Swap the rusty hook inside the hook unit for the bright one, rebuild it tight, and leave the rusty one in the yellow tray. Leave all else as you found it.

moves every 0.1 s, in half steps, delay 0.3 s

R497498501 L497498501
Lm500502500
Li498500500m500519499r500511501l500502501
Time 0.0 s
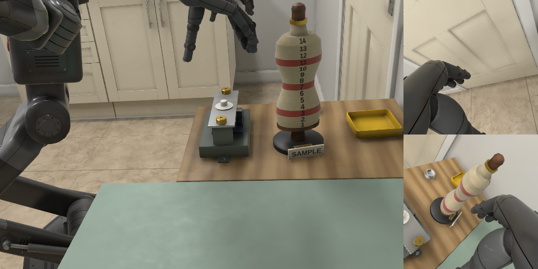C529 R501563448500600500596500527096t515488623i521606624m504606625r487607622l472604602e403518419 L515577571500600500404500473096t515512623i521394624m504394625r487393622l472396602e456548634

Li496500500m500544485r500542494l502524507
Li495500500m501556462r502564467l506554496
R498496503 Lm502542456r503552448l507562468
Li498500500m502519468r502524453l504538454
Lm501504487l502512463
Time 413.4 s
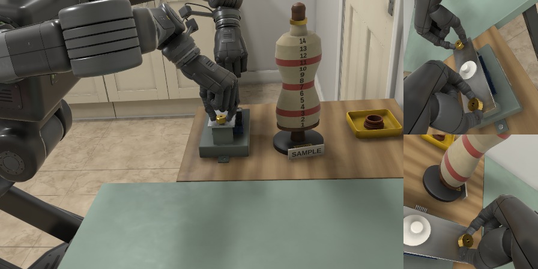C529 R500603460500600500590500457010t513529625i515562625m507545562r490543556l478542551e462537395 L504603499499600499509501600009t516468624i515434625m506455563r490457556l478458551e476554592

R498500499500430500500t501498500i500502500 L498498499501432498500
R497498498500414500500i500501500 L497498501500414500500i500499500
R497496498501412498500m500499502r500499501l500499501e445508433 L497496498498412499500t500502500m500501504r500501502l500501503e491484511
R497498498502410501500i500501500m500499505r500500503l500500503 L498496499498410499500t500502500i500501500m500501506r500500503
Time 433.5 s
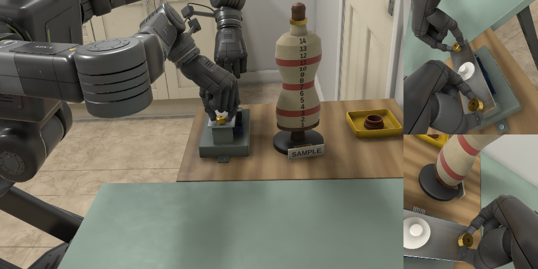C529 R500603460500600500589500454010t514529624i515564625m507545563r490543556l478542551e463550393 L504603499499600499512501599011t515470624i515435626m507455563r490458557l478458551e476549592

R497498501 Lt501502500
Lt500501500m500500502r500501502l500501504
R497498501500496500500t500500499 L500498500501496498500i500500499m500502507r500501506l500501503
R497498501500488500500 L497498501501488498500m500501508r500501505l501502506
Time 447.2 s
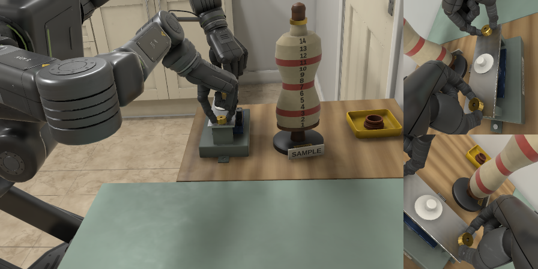C529 R500603460500600500600500498008t516531624i515563625m507545563r490542556l478541552e457553384 L505603499501600500467501595008t515469624i516437626m507455563r490458556l478459551e473535593

R498496499500532500500t501500500i500501500 L496498500500534500500t500501500i500499500l500501501
Rt501499500i500502500 Lt500501500i500499500r500501500
Rt501499499i500502499 L496498500t500502499i501498499
R497500501499502502500t501499500i500502500 Lt500502500
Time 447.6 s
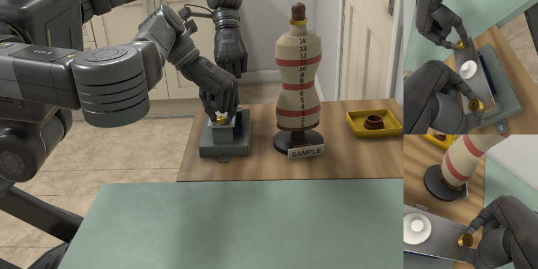C529 R500603460500600501590500457010t515529624i515563626m507544563r490542556l478541552e463553393 L505603499500600499508501600009t515470624i515436626m507455562r490458556l478458551e476549592

Rt500499500
Lt500501500
Ri500501500m500499505r500500502l500499502 Li499499500m500501505r500501502l501501502
Rm500500506r500498506l501498506 Lt500501500m500501506r500501506l501502503
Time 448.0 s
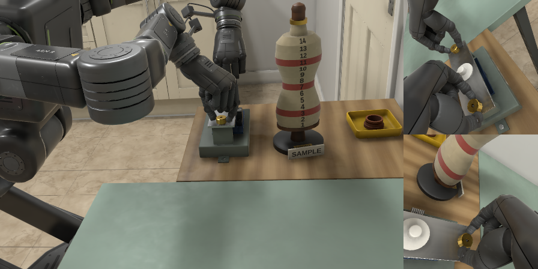C529 R500603460500600500589500454012t515528624i515566625m507544563r490542556l478541552e464553394 L504603499500600499512501599013t515472624i516434625m507455562r490459556l478459552e476549592

Rm500500506 Lm499500506r500501505l501501505
R498498499t500499500m500501504r500500504 Lm499499504
Rr500501503l500500502 Lm499499504r500500502l500500502
Rm499500502r500500502l500500502 Lm500500502r500500502l500500502
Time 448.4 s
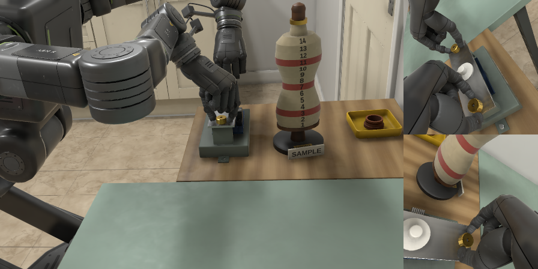C529 R500603460499600500589501454013t515527624i515567626m507544568r490541560l478539555e464553394 L504603499500600499512501599014t515473624i515433625m507456567r490460560l478461554e476549592

R498498499m499500502r500500502 Lm500500502r500500502
Lm500500502r500500502
Rm500500502r500500501 Lr500500502l501500502
R498498499500494500500 L497498501500496500500m500500502r500500502
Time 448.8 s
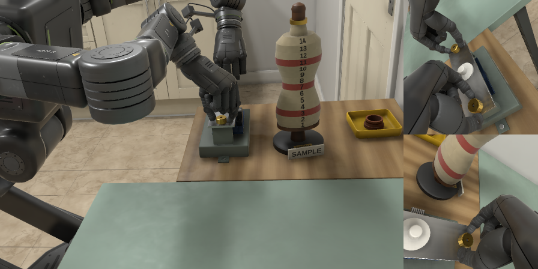C529 R500603460499600500589501454014t515526624i515567626m506544572r490541565l478539559e464553394 L504603499500600499512501599014t514473624i515432625m506456571r490460564l478461558e476549592

R498498499500486500500 L497498501500488500500
R498498499500464500500 L500498500500466500500e490480513
R498498499501442498500 L500498500502442501500m500501501
R498498499501424498500 L498498499500424500500e484444511
R497498498500420500500 L496498500500418500500
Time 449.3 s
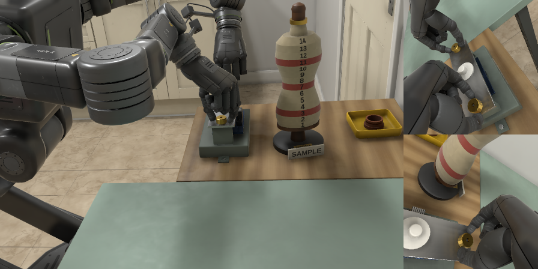C529 R500603460499600500591501459014t515526624i515567626m506544573r490541565l478539559e462553391 L504603499500600499507501600014t514473624i515432625m506456573r490460566l479461560e476548593

R497498498500420500500 L496496500500420500500e494484506
R498498499502420501500m500500501 L497498498500420500500e507526497
R500498500502414501500r500500501 L500498500500412500500
R499498502502406501500e462490467 L501498498498404499500
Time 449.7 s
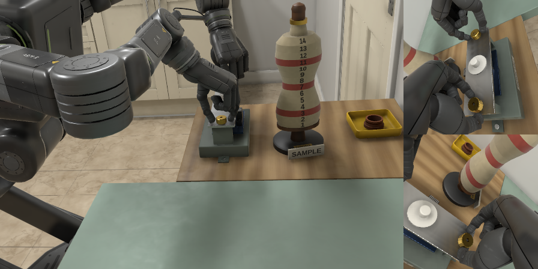C529 R500603460499600499600501505014t515526624i515567625m506544573r490541565l478539559e453553380 L504603499500600500461500592014t514473624i515432625m506457574r490460566l479461560e473539595

R498498499501404498500 L501496498498402499500
R498498499501404498500 L498498499498404499500
R498500499501406498500 L500498500500404500500
R500498500502404501500 L498498499502404501500e540494409
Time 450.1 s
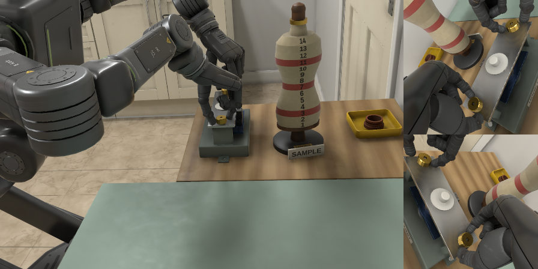C529 R500603460499600499581502558014t515526624i515567625m506544574r490541566l478539559e446552374 L504603499500600500418500557014t514473624i515432625m506457574r490460566l479461560e477543590

R499498502502404501500 L500498500502404501500
R496498502500398500500 L497498501502400501500e530488399
R496498502501390498500 L497500501502392501500e521458391
R496498502500384500500 L497498501502386501500e507422382
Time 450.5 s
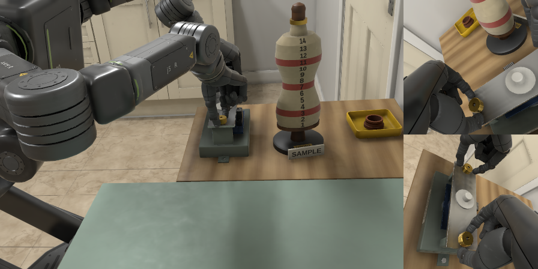C529 R500603459499600499533501594014t515526624i515567625m506544574r490541566l478539559e448555376 L504603499500600499400500498014t514473624i515432625m506457574r490460566l479461560e484543575

R499498502500386500500t500501500i500498500 L499496502503386499500i500501500e495416386
R497498501500410500500t500505500i500495500 L499496502501410498500t500497500i500505500e493446420
R499498502500444500500 L499496502500444500500
R497498501500482500500t500504500i500499500 L496498502500482500500i500505500
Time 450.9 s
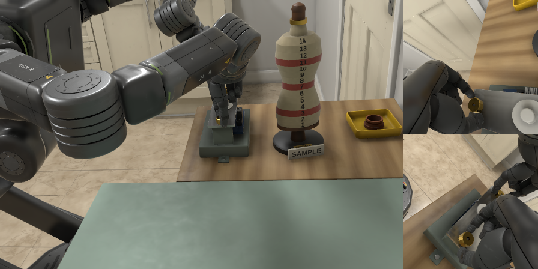C529 R500603459500600500465500594014t515526624i515567626m506544574r490541566l478539559e458558387 L504604499500600500424500435014t514473624i515432625m506457574r490460566l479461560e486532555

R499498502498508499500t500504500 L497498501500508500500t501500501i501505500
R497498501498546499500t500501500i501495499 L497498501500546500500t501498500i501504499
R497498501498582499500t500506498i501489497m500500499r500500499l501500499 L499498502499582502500t501492498i501509497m500500498r500499498l500500498e492484551
R498500499500606500500t501512496i502484495m500500497r500500497l501500497 L497498501500606500500t501487496i502514495m500500497r500500497
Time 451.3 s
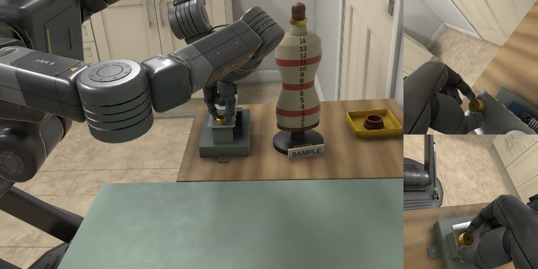C529 R500603460500600500436500577009t515530624i515565626m506544574r490541566l478539559e462559391 L504603499501600500449501414010t515472624i515436626m506457574r490460566l479461560e486529550

R498498499500614500500t502514495i502484495 L497498501500614500500m500500497l501500497
R500498500501612498500m500500497r500500497e443476444 L497496501500610500500t500487496i502515495m500500497r500500497e479494595
R500498500499608497500m500500497r500500497l501500498 L497496501500606500500m500500497r500500497l501499497
R500498500501602498500m500500497l501501498 L497496501498600499500t500488497m500500497r500500497e469502596
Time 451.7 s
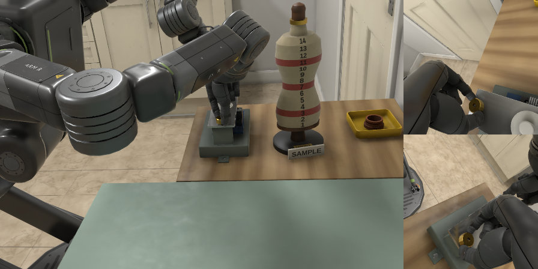C529 R500603460500600499483501599008t514531624i516564625m506544572r490541564l479539557e453558380 L504603499500600500413501451008t516470624i515437625m506457572r490460564l479461558e484527562

R498498499501596498500t502513496m500500497r500500497l500501498 L497498501498596499500m500500497r500500497l500500498
R498498499500594500500m500500497l500500498e495492497 L497498501497594501500m500500497r500500497l500500498
R498498499500592500500m500500497r500501497l500500498 L497498501499592502500
R500498500500592500500 L497498501499590502500m500500497r500499498l500499498e470494548
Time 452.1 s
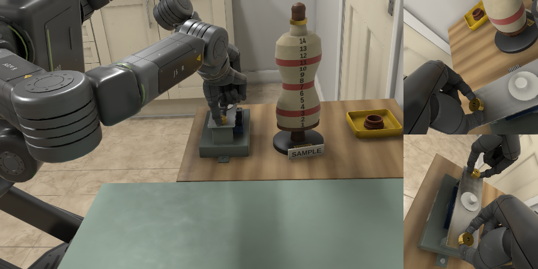C529 R500603460499600500549501587008t515531624i516563625m506544569r490540561l479540555e446553373 L504603499501600500401500516008t516469624i515437625m506457568r490460561l479460555e478527579

R498498499498586499500m500500497r500501498l500501498 L494498501500584500500
R498498499498580499500 L496498502500578500500
R498498499498572499500m500501498r500501498 L497498501499570502500m500499498r499499499l500499499
R498498499500570500500 L498496499499568502500e505548519
